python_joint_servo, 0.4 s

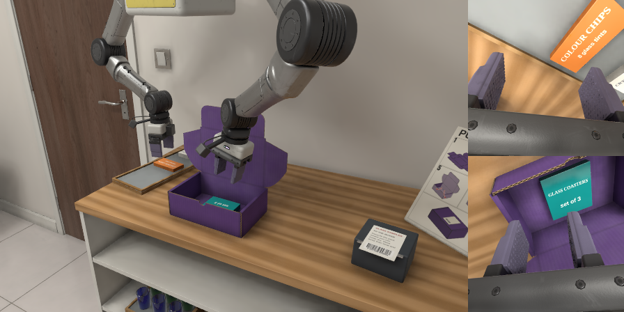R joints -41 58 -52 124 -1 -48 59, -36 -251 173, -5 20 -98, -21 96 21, 45. L joints -14 42 -78 113 -6 -68 27, 6 169 108, 0 -2 -100, 83 56 -1, 84. Torso joints 729. Base. Camera -587 -917 581, 60 70 -38, 76 -65 -1
right.servo_j([-0.713, 1.017, -0.915, 2.173, -0.020, -0.837, 1.029])
right.gripper.move(0.045)
left.servo_j([-0.247, 0.735, -1.354, 1.967, -0.099, -1.191, 0.464])
left.gripper.move(0.084)
torso.move(0.729)
base.move(0.000, 0.000, 0.000)

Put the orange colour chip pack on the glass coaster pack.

right.servo_j([-0.711, 1.014, -0.916, 2.171, -0.018, -0.839, 1.028])
left.servo_j([-0.090, 0.784, -1.436, 1.871, 0.002, -1.082, 0.152])
